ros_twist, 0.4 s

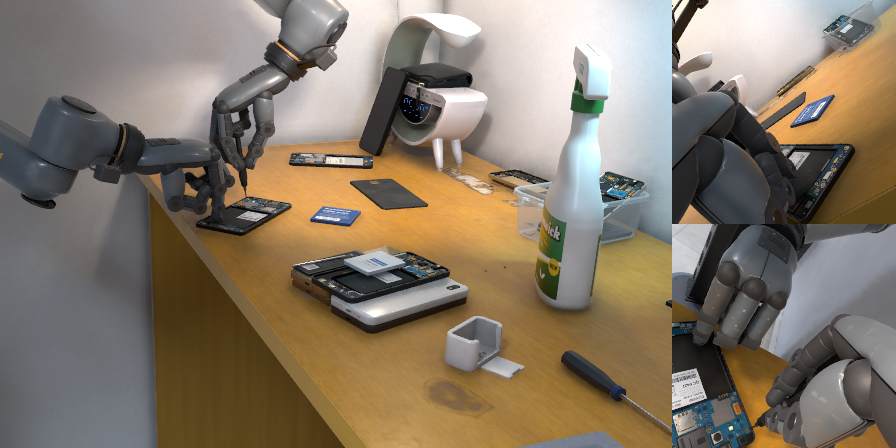R 544 -102 63, 0 0 -100, -86 50 0, 0, tips 17 38 123, 24 53 124, 6 56 124, -14 43 56. L 465 -154 16, 46 -13 -88, -85 23 -48, 0, tips 23 -44 81, 23 -40 120, 6 -44 75, -13 -40 67. Base. Camera -174 -1048 377, 65 68 -32, 73 -68 4

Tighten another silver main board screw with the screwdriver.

right_twist: {linear: {x: 0.000, y: 0.000, z: 0.009}, angular: {x: 0.00, y: 0.00, z: 0.00}}
right_gripper: {position: 0.000}
right_thumb: {thumb_x: 0.000, thumb_y: 0.000, thumb_z: 0.000}
right_index: {index_x: 0.000, index_y: 0.000, index_z: 0.000}
right_middle: {middle_x: 0.000, middle_y: 0.000, middle_z: 0.000}
right_ring: {ring_x: 0.000, ring_y: 0.000, ring_z: 0.000}
left_twist: {linear: {x: 0.000, y: 0.000, z: 0.000}, angular: {x: 0.00, y: 0.00, z: 0.00}}
left_gripper: {position: 0.000}
left_thumb: {thumb_x: 0.000, thumb_y: 0.000, thumb_z: 0.000}
left_index: {index_x: 0.000, index_y: 0.000, index_z: 0.000}
left_middle: {middle_x: 0.000, middle_y: 0.000, middle_z: 0.000}
left_ring: {ring_x: 0.000, ring_y: 0.000, ring_z: 0.000}
cmd_vel: {linear: {x: 0.000, y: 0.000}, angular: {z: 0.000}}
